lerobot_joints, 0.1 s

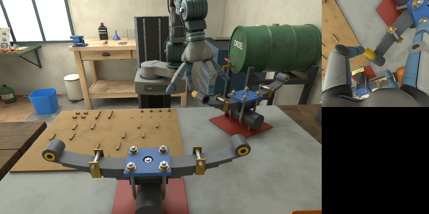R joints -55 54 6 101 -12 59 -14, 559 184 215, 22 11 -97, 88 42 24, 86, tips 0 -53 157, 124 0 138, 0 53 158, -124 0 138. Torso joints 591. Base. Camera 1216 36 487, -89 1 -46, 2 100 -2
{"j1.pos": -54.9, "j2.pos": 54.1, "j3.pos": 6.4, "j4.pos": 100.9, "j5.pos": -11.7, "j6.pos": 59.5, "j7.pos": -13.8, "grip.pos": 54, "thumb_x.pos": 0.0, "thumb_y.pos": -52.7, "thumb_z.pos": 157.4, "index_x.pos": 123.7, "index_y.pos": 0.0, "index_z.pos": 138.4, "middle_x.pos": 0.0, "middle_y.pos": 52.7, "middle_z.pos": 157.6, "ring_x.pos": -123.8, "ring_y.pos": 0.0, "ring_z.pos": 138.1, "t1.pos": 591.1, "forward.pos": 0.0, "left.pos": 0.0, "turn_left.pos": 0.0}

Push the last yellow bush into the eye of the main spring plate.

{"j1.pos": -55.6, "j2.pos": 55.2, "j3.pos": 6.3, "j4.pos": 104.4, "j5.pos": -11.2, "j6.pos": 54.8, "j7.pos": -15.0, "grip.pos": 54, "thumb_x.pos": 0.0, "thumb_y.pos": -52.7, "thumb_z.pos": 157.3, "index_x.pos": 123.6, "index_y.pos": 0.0, "index_z.pos": 137.8, "middle_x.pos": 0.0, "middle_y.pos": 52.7, "middle_z.pos": 157.6, "ring_x.pos": -123.5, "ring_y.pos": 0.0, "ring_z.pos": 138.3, "t1.pos": 591.1, "forward.pos": 0.0, "left.pos": 0.0, "turn_left.pos": 0.0}
